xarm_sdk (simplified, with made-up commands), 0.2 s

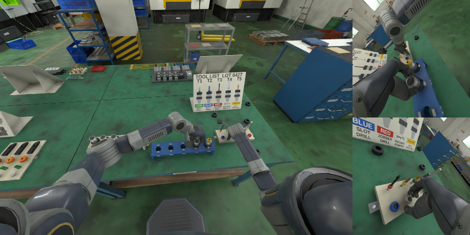R 493 -414 40, 1 0 -100, 64 -77 0, 31, tips 15 24 124, 23 70 126, 6 70 125, -10 40 66, -21 39 60. L 428 -153 134, 0 -1 -100, -16 99 -1, 23, tips 15 -28 124, 24 -66 125, 6 -65 124, -10 -43 55, -22 -42 51. Base. Camera 108 -8 741, 64 -6 -76, -9 -100 0
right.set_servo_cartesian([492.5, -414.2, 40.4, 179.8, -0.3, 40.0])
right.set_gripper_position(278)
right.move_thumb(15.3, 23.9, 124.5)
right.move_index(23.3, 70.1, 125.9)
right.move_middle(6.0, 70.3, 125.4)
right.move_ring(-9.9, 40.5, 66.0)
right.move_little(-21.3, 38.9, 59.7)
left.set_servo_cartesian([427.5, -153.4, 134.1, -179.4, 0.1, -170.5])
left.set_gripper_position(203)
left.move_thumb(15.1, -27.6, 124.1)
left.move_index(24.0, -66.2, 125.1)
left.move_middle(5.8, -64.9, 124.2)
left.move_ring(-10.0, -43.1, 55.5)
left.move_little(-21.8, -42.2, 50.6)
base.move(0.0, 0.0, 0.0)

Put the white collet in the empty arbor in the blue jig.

right.set_servo_cartesian([493.5, -414.4, 40.0, 179.9, -0.3, 40.0])
right.set_gripper_position(287)
right.move_thumb(15.3, 23.6, 124.4)
right.move_index(23.3, 70.3, 125.9)
right.move_middle(6.0, 70.5, 125.4)
right.move_ring(-9.9, 40.6, 66.1)
right.move_little(-21.1, 38.9, 59.8)
left.set_servo_cartesian([428.5, -151.1, 124.6, -180.1, 0.0, -170.5])
left.set_gripper_position(71)
left.move_thumb(18.1, -53.6, 115.1)
left.move_index(22.0, -52.3, 120.1)
left.move_middle(5.9, -54.4, 120.7)
left.move_ring(-10.3, -42.7, 55.7)
left.move_little(-21.1, -41.4, 51.2)
